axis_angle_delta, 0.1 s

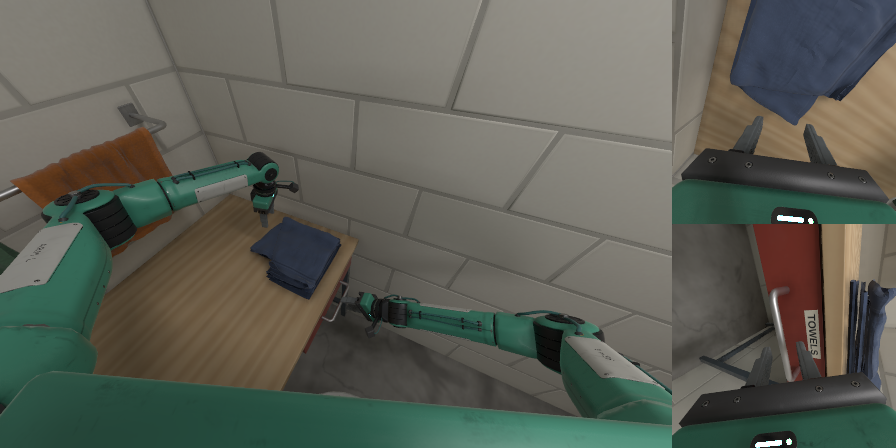R 500 -10 735, 32 79 -53, 19 49 85, 36. L 690 289 980, 0 15 -99, -100 3 0, 60. Base. Camera 136 6 1554, 68 5 -73, 7 -100 0

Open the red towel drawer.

right position: 0.5 1.3 -1.0; rotation: -0.29 -0.94 -0.20 0.1
left position: 0.0 0.0 0.0; rotation: -0.99 -0.08 0.08 0.1; gripper: 6.1
base: 0.0 0.0 0.0
